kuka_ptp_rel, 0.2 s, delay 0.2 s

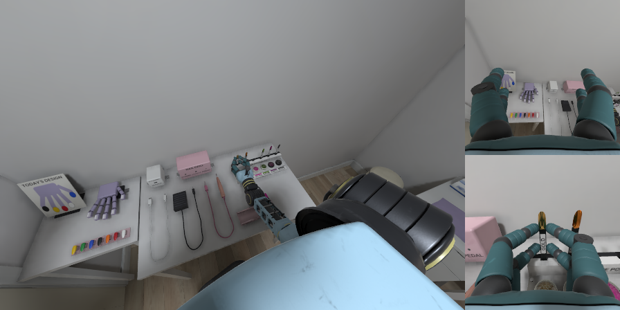R joints -9 3 6 72 17 27 80, 528 -337 888, 97 -23 -1, -23 -97 -3, 8, tips 19 -12 131, 19 12 131, -19 14 131, -19 -11 131. L joints 8 41 40 142 71 -88 104, 436 318 1331, 88 -31 -37, -27 -95 14, 112, tips 19 66 131, 19 -66 131, -19 -66 131, -19 66 131. Torso joints 839. Base. Head -33 50. Camera 117 -41 1535, 54 -35 -76, -54 -84 0

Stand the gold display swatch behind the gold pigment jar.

R: GRIP(13.2)
R: SET_thumb({thumb_x 0.0, thumb_y -4.9, thumb_z 0.6})
R: SET_index({index_x 0.0, index_y 4.9, index_z 0.9})
R: SET_middle({middle_x 0.0, middle_y 4.3, middle_z 0.8})
R: SET_ring({ring_x 0.0, ring_y -5.1, ring_z 0.8})
